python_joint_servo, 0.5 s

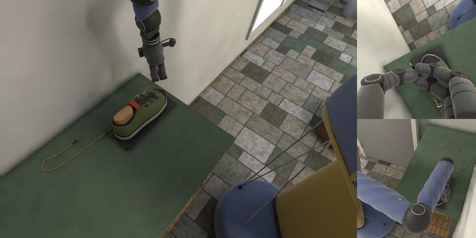R joints 100 54 -119 111 -76 -4 34, 664 -411 140, -4 -13 -99, -37 93 -10, 0, tips 0 -9 158, 15 6 160, -15 4 159. Torso joints 824. Base. Camera 585 219 792, -2 -54 -84, -100 -4 5
arm.servo_j([1.753, 0.941, -2.078, 1.935, -1.329, -0.068, 0.597])
arm.gripper.move(0.000)
arm.move_thumb(0.000, -0.009, 0.158)
arm.move_index(0.015, 0.006, 0.160)
arm.move_middle(-0.015, 0.004, 0.159)
torso.move(0.824)
base.move(0.000, 0.000, 0.000)

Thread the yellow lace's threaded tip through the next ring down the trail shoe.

arm.servo_j([1.832, 1.130, -2.110, 2.000, -1.282, -0.039, 0.570])
arm.move_thumb(0.000, -0.007, 0.157)
arm.move_index(0.015, 0.003, 0.158)
arm.move_middle(-0.015, 0.004, 0.158)
